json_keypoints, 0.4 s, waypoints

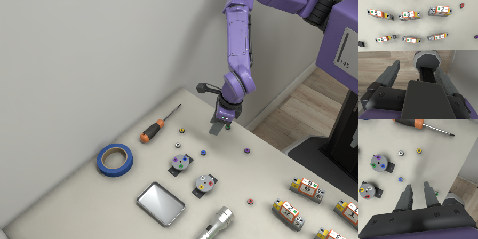R 567 -165 70, 22 -21 -95, -69 -72 -1, 31. L 398 231 229, 0 0 -100, 0 -100 0, 94. Camera 1011 392 985, -31 -55 -78, -83 56 -6
{"right": {"points": [540.3, -140.1, 184.7, 584.9, -146.2, 70.5, 549.4, -183.5, 70.2]}, "left": {"points": [397.5, 231.0, 349.5, 397.6, 173.8, 229.6, 397.7, 287.8, 229.4]}}

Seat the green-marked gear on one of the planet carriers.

{"right": {"points": [475.5, -156.9, 151.4, 523.4, -154.8, 38.4, 497.5, -199.3, 38.3]}, "left": {"points": [397.2, 230.8, 349.8, 397.3, 173.8, 229.8, 397.2, 287.8, 229.8]}}
